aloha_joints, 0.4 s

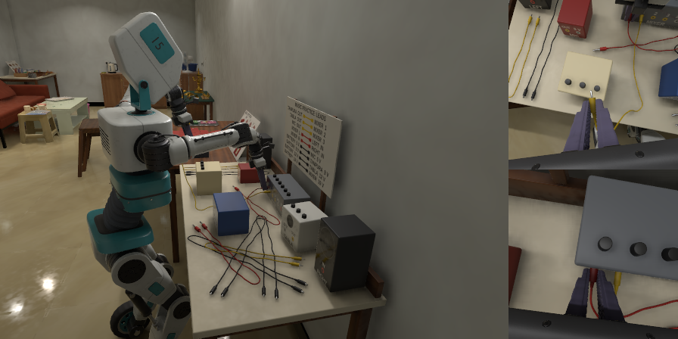R joints 96 1 -118 56 96 -67 75, 621 -47 49, 24 -9 -97, -35 -94 0, 14. L joints 142 41 -108 137 112 -75 88, 325 136 254, 31 -1 -95, -3 -100 0, 11. Torso joints 321. Base. Camera -242 -1194 696, 53 76 -36, 83 -56 4
[2.483, 0.719, -1.883, 2.397, 1.953, -1.313, 1.533, 0.08, 1.674, 0.017, -2.057, 0.971, 1.676, -1.166, 1.317, 0.11, 0.321, 0.000, 0.000, 0.000]

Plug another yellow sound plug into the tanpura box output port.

[2.481, 0.718, -1.884, 2.394, 1.952, -1.313, 1.530, 0.00, 1.677, 0.022, -2.065, 0.988, 1.654, -1.149, 1.332, 0.06, 0.321, 0.000, 0.000, 0.000]
